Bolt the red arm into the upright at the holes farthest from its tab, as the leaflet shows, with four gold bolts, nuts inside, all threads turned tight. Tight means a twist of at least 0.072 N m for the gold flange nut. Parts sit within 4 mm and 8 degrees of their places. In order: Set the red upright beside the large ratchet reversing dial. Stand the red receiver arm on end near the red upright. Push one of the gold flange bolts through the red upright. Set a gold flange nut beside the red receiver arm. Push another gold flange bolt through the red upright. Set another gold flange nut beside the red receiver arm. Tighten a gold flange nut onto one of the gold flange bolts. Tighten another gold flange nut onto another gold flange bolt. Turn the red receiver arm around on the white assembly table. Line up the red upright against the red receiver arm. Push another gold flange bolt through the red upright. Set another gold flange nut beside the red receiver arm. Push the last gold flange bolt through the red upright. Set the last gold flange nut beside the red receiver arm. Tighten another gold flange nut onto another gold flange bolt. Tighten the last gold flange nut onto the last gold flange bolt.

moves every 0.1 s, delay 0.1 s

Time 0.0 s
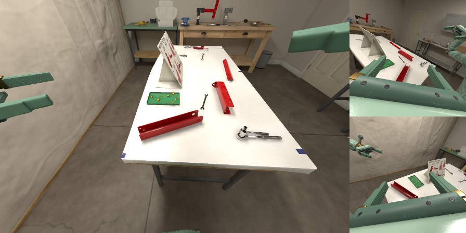C545 R546501304425529560548462579110e630542283 L440531308580508559560498420110e373515207 E494546

hold
E504492
E514474
E523458
E523458
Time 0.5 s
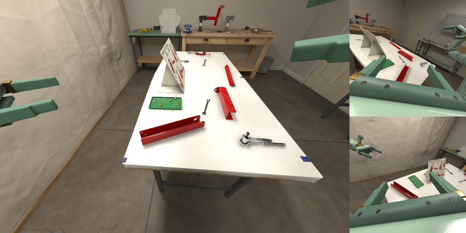C542 R548502302427529562550462577110e631543278 L443532309582508557557498418110e372516210 E496542

hold
hold
hold
hold
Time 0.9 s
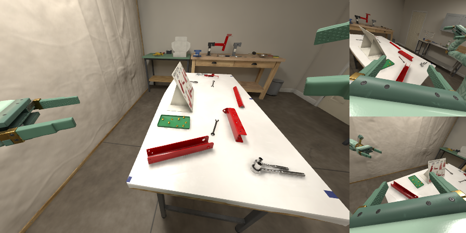C535 R553504297431529566555462574110e634545268 L448534311585508551552498414110e371519217 E500535

hold
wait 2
R500497499e503495494 L500497499
R500490498e509486481 L500490498e497504498
R501482496501500500500e512476472 L500482497501500500500e495503498
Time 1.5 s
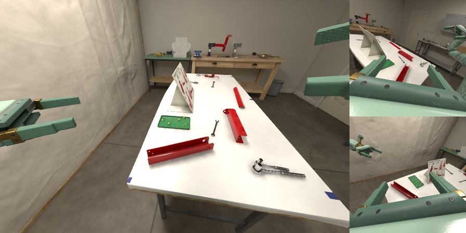C535 R553504297431530566555462574110e634545267 L448534311585508551552498414110e371519218 E500535

R500476496e510471473 L500476497e496497499
R500474499e506470480 L500475499e497493501
R501477501e504473484 L500477501e497491502
R501482502e504477484 L500482502499500500500e497490503
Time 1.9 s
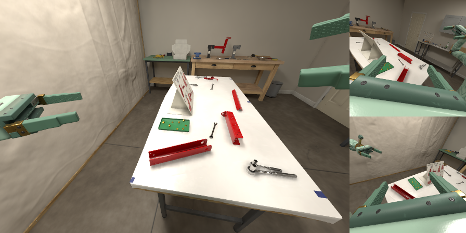C535 R553502301431529567555461574110e638541262 L448532315585507551552499414110e369527222 E500535

R500490502e504483483 L500490501e498492503
R500497502e503492489 L500498501
hold
hold
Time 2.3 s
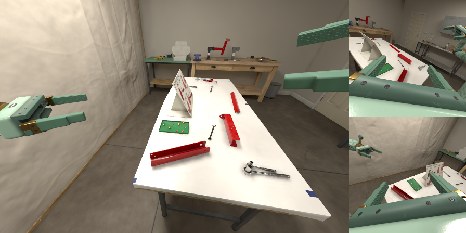C535 R553505305431529566555461574110e640540258 L448535319586507551551498414110e369530226 E500535

hold
hold
hold
R500500500499500500500 L500499503500499499500
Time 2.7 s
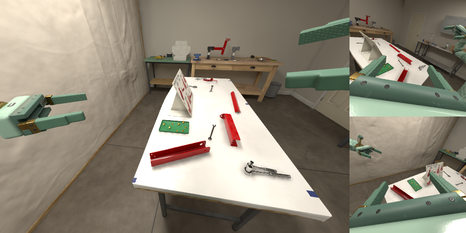C535 R553504304431529567555461574110e640540258 L448535318586507551552498414110e369530225 E500535

L499498509500496497500
L498497515501493495500
R500499499 L497497520500491494500
L495499525499488492500
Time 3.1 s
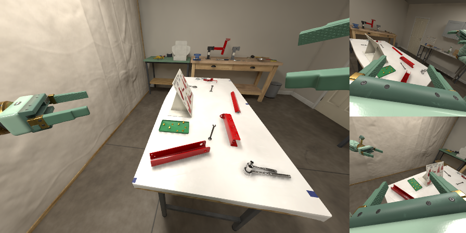C535 R553504304431530566555462574110e640540258 L447534323582503557557496418110e368532227 E500535

L493502530498485491500
L493507534496484492500
L493514536494482492500
L493521536491481493500
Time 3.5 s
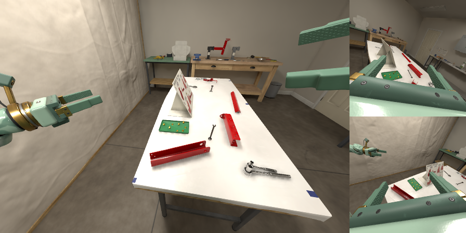C535 R553504304431530566555462574110e640540258 L444536337567496574573484433110e368539234 E500535

L495530533487481496500e506519526
L499539529484483499500
L504547523482484502500
L508550515480487506500
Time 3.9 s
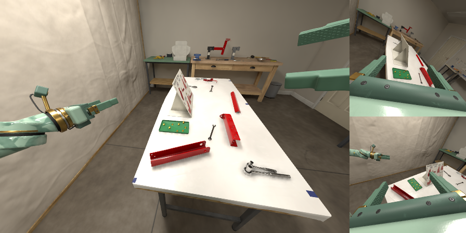C535 R553505305431530566555462574110e640540258 L443551351545510589586469459110e371549246 E500535

L512553507479490509500
L515551500479493512500e515516529
L516548494480496514500
L516544489481498514500
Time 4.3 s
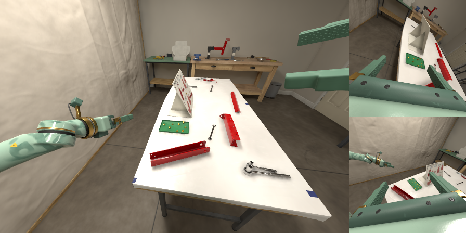C535 R553505305431530566555462574110e640540258 L448574354529543586595474481110e376556258 E500535

L515537486483500515500
L513530485486502515500
L510523486489503513500e513507516
L508517488491503511500e511506513
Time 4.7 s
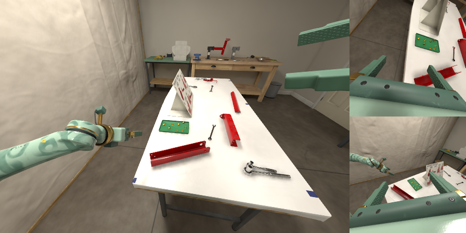C535 R553505305431530566555462574110e640540258 L454589348518566573598491484110e382559269 E500535

L506512490493503508500e508503510
L503507494495502505500
L501502497
hold
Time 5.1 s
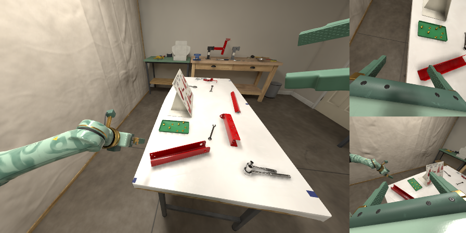C535 R553505304431530566555462574110e640540258 L456594344513574566598500481110e386561273 E500535

hold
hold
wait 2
R498499499500498501500
R494497499500495502500e499502503
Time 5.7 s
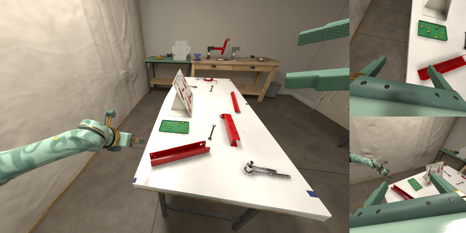C535 R553505304431530566555462574110e640540258 L456594344513574565598500481110e386561273 E500535

R490495500501492503500e498501504
R487492500501488505500e498503505
R485489499500485507500e498505507
R485485500501484510500e496506509
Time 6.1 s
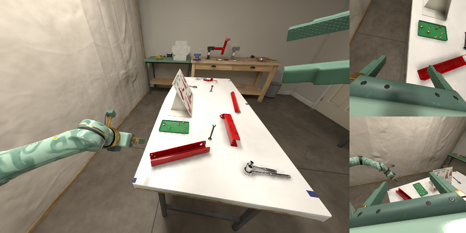C535 R548502304420525555545465582110e639541260 L456594344513574565598500481110e386561273 E500535

R486480503502484514500e495507510
R489474507502484519500e495508510
R494469513501486523500e494508511
R501466522501489527500e492510513
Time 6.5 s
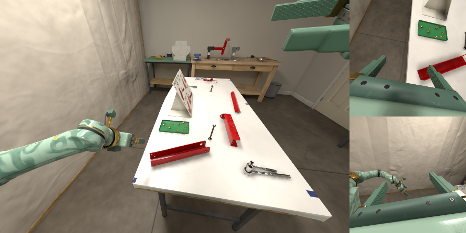C535 R542492306406503534531472591110e637543264 L456594344513574565598500481110e386561273 E500535

R509465533500494530500e492512513
R518468546497500532500e491512513
R528475561494506533500e490513514
R537489576490513533500e489515514
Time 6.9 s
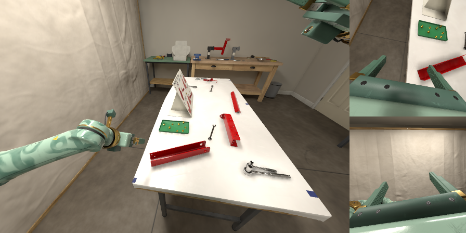C535 R547478324412462529535490593110e633548270 L456594344513574566598500481110e386561273 E500535

R544508588485520530500e489516512 L500500500
R548529595480525525500e488515512
R549553596475528520500e488515511
R547577591470529514500e488515510
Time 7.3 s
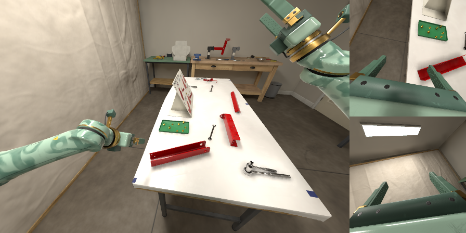C535 R566485363447444563558531576110e628554276 L456594344513574566598500481110e386561273 E500535

R543598581465528507500e488514510
R538611567463526500500e487513510
R533613551462523493500e486509511
R528608536462518487500e485505513
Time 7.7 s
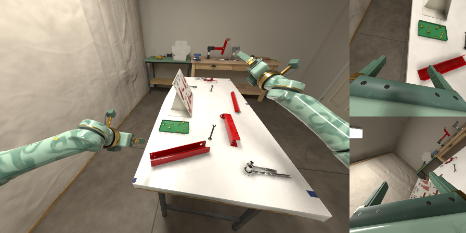C535 R584528397483485597576561523110e622560281 L456594344513574565598500481110e386561273 E500535

R524598523464513482500e484500515
R521584512465508479500e484496516
R517570503468503479500e484494516
R512559496470499482500e485493514
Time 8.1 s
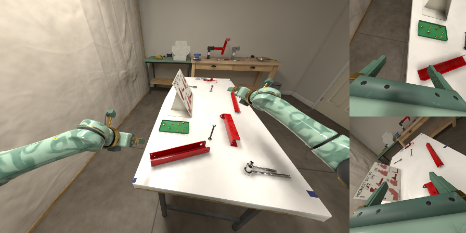C535 R594569406503538593591537482110e615561287 L456594344513574565598500481110e386561273 E500535

R509547492474497485500
R507537490478495488500
R504528490482495491500
R503520491487496493500
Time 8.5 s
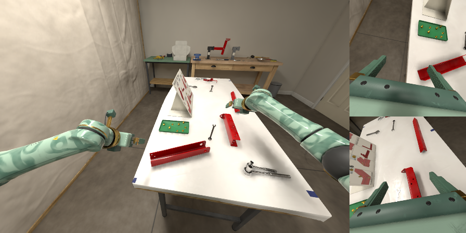C535 R598590403510567574598508480110e610559292 L456594344513574565598500481110e386561273 E500535

R502511493491497496500
R501505496
hold
R500500499
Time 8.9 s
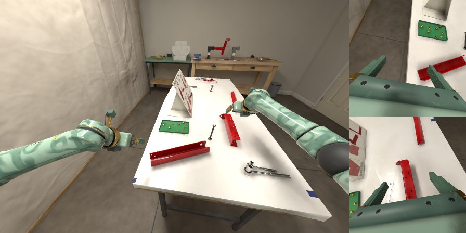C535 R598594401511574566599501483110e607558294 L456594344513574565598500481110e386561273 E500535

R500500499500500499500
hold
R500501500500500500470
R500505500
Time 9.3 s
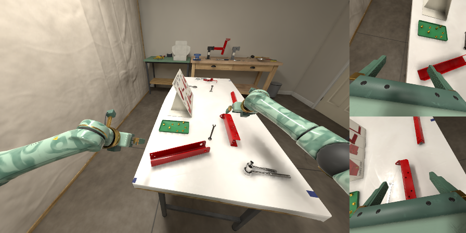C535 R598595401512574566599500483110e607558294 L456594344513574565598500481110e386561273 E500535

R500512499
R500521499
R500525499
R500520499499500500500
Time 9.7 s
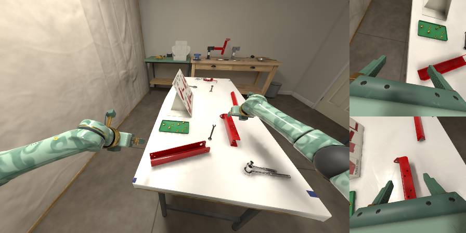C535 R598602401512574566599500483080e606560294 L456594344513574565598500481110e386561273 E500535

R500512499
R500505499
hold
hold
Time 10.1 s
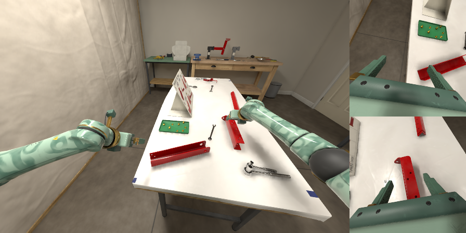C535 R598607401511575565599500483080e605563294 L456594344513574565598500481110e386561273 E500535

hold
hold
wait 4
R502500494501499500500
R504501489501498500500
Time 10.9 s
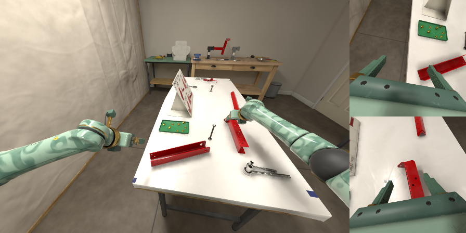C535 R598607401511575565599500483080e605563294 L456594344513574565598500481110e386561273 E500535

R506504484500498500500
R506508482500498500500
R504510488
R502509494500499500500
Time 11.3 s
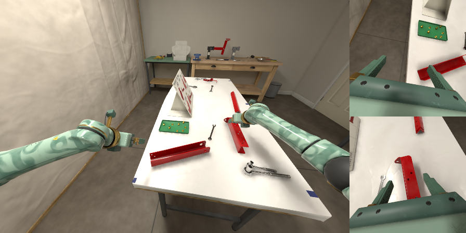C535 R600609394510574566599500486080e612565288 L456594344513574565598500481110e386561273 E500535

R500505498
hold
hold
hold
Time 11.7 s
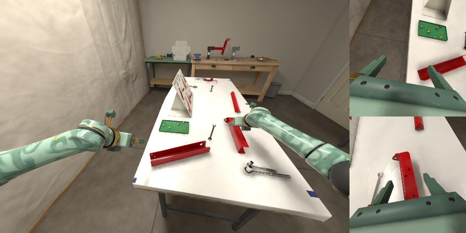C535 R601611393509574566599500487080e614566286 L456594344513574565598500481110e386561273 E500535

R500501499
R500503499
R500504500
R500505500
R500505499
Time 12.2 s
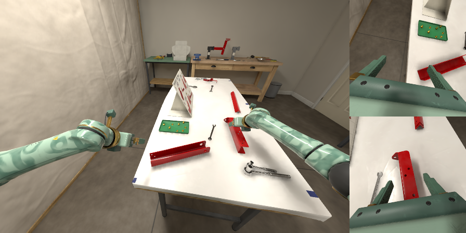C535 R601613393509574566599500487080e613566286 L456594344513574565598500481110e386561273 E500535

R500505499
R500505500
R500505500
R500505499
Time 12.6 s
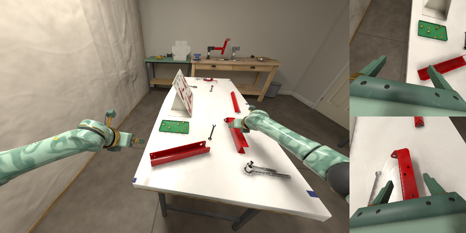C535 R601615393509574566599500487080e613567286 L456594344513574565598500481110e386561273 E500535

R500505499
R500505499
R500505500
R501505500
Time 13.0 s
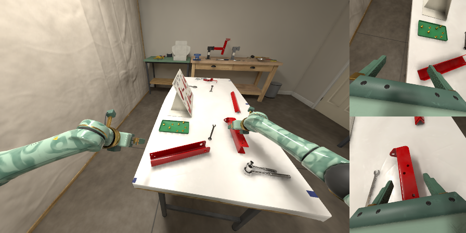C535 R601618393509574566599500487080e612568286 L456594344513574565598500481110e386561273 E500535

R500505499
R500503499
hold
hold
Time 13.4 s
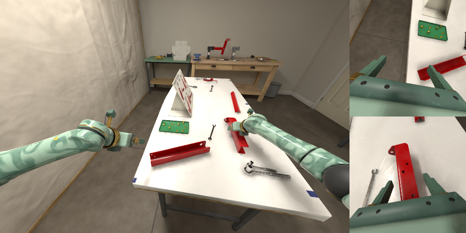C535 R601620393509574566599500487080e612569286 L456594344513574565598500481110e386561273 E500535

hold
R500499500500500500460
R500499500500500500460
R499500499500500500460
R500500499500500500460
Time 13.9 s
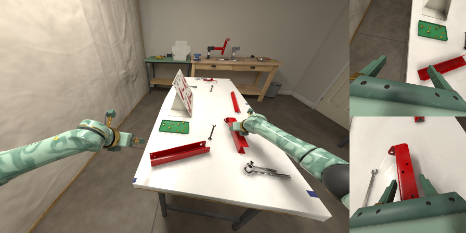C535 R601620393509574566599500487044e611569287 L456594344513574565598500481110e386561273 E500535

R500500499500500500490
R500500499500500500490
R500500499500500500490
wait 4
R500492499
R500483499
R499467500
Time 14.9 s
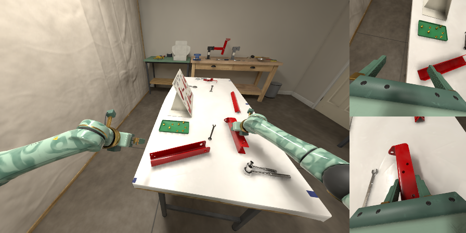C535 R601620392509575566599500487040e612569286 L456594344513575565598500481110e386561273 E500535

R496457498e509482500
R485460496e507485501
R472470493501499500500e502492502
R457483491501497500500e497499503
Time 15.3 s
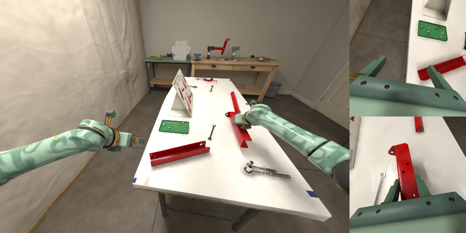C535 R598606392509575566599499486040e615563287 L456594344513574565598500481110e386561273 E500535

R447489489501497501500e492502506
R443494486500497501500e488504508
R442494486500496500500e485504510
R441494486501496500500e482504511
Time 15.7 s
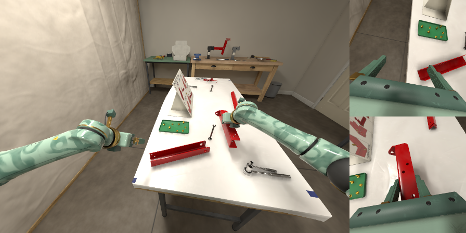C535 R578602386507574566599499490040e612564288 L456594344513575565598500481110e386561273 E500535

R441493486501497501500
R442493486500497501500
R443494486500497500500
R443494486500497500500
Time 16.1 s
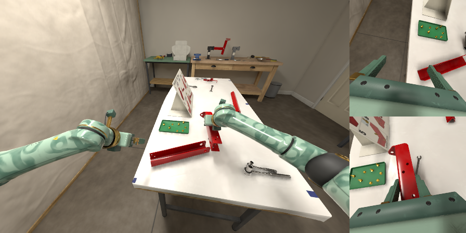C535 R553601380504574567600499494040e602566294 L456594344513574565598500481110e386561273 E500535

R442494486500496501500
R444495486500496501500
R448495486
R459495488501498500500
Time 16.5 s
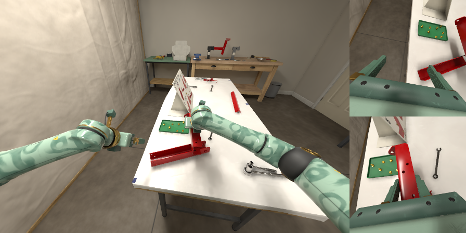C535 R528600374501575567600500499040e588568299 L456594344513574565598500481110e386561273 E500535

R473496492501497500500
R488497496500498501500
hold
hold
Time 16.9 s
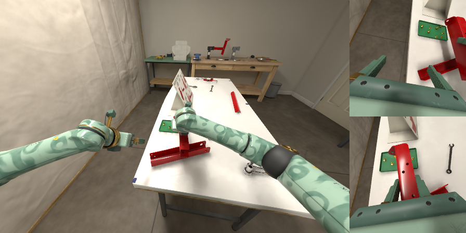C535 R515599371499574567600500501040e579568301 L456594344513574565598500481110e386561273 E500535

hold
hold
B495496497
B487489492
B479482487
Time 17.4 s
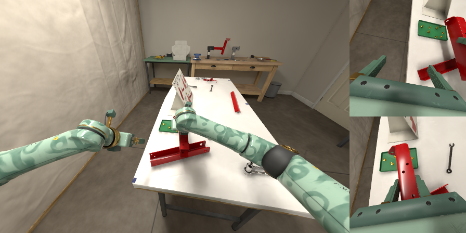C535 R515599371499574567600500502040e580568300 L457594344513575565598499481110e387561272 E500535

B472476483
B466471480
B461468477
B459467475
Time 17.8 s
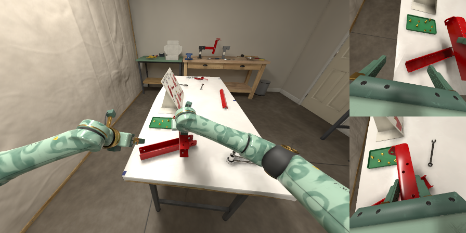C535 R515599371499574567600500502040e579568300 L456594344513575565598500481110e387561273 E500535

R500496497 B459467475
B461468477
B466471480
B471476483
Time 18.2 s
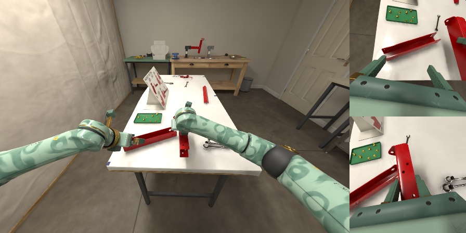C535 R515599371499574567600500502040e579568301 L456594344513574565598500481110e386561273 E500535

B479482487
B488489493
hold
hold
